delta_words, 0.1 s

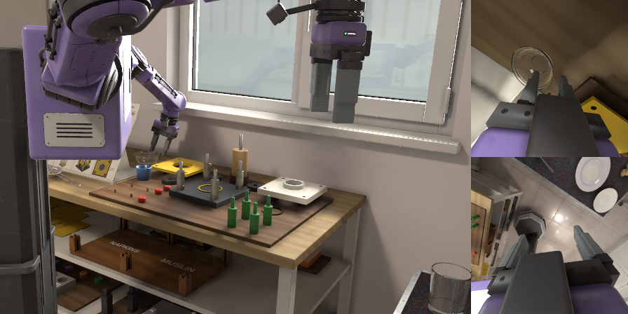R 145 96 700, 0 100 0, 15 0 -99, 94. L -289 453 1856, -30 95 6, 93 31 -20, 41. Base. Camera 515, 1 24 97, 100 -4 0

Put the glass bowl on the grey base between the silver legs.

R right 0 L right 1 down 19 away 1 tipaway 0
